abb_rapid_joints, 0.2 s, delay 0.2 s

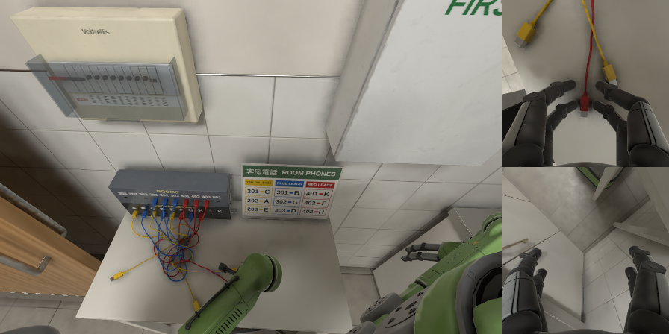R joints 66 -8 48 78 109 161 3, 242 -562 980, 0 0 -100, 77 64 0, 126, tips 18 -74 147, 18 74 147, -18 74 147, -18 -74 147. L joints -54 -32 50 80 117 132 -25, 292 11 870, 13 25 -96, 88 -48 0, 28, tips 18 22 146, 18 -22 147, -18 -20 147, -18 19 147. Torso joints 812. Base. Camera 109 -11 1657, 66 -7 -75, -11 -99 0
T_ROB_R: MoveAbsJ [66.2,-8.5,47.7,78.2,108.7,161.0,2.5], vmax, fine, tool0;
T_ROB_R: g_MoveTo 126.1;
T_ROB_R: Set_thumb [18.4,-73.8,146.7];
T_ROB_R: Set_index [18.4,73.7,146.7];
T_ROB_R: Set_middle [-18.4,73.7,146.7];
T_ROB_R: Set_ring [-18.4,-73.7,146.7];
T_ROB_L: MoveAbsJ [-54.4,-32.0,50.0,79.5,116.7,131.6,-25.2], vmax, fine, tool0;
T_ROB_L: g_MoveTo 27.6;
T_ROB_L: Set_thumb [18.4,21.8,146.1];
T_ROB_L: Set_index [18.4,-21.8,146.8];
T_ROB_L: Set_middle [-18.4,-19.5,146.7];
T_ROB_L: Set_ring [-18.4,19.5,147.0];
Set_torso [812.0];
Set_base [0.0,0.0,0.0];

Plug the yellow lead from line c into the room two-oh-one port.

T_ROB_R: MoveAbsJ [66.2,-8.4,47.6,78.1,108.7,161.0,2.6], vmax, fine, tool0;
T_ROB_L: MoveAbsJ [-44.8,-34.6,53.4,83.7,121.5,133.2,-32.1], vmax, fine, tool0;
T_ROB_L: g_MoveTo 23.9;
T_ROB_L: Set_thumb [18.4,20.7,146.6];
T_ROB_L: Set_index [18.4,-19.8,146.8];
T_ROB_L: Set_middle [-18.4,-18.8,146.5];
T_ROB_L: Set_ring [-18.4,19.1,147.1];
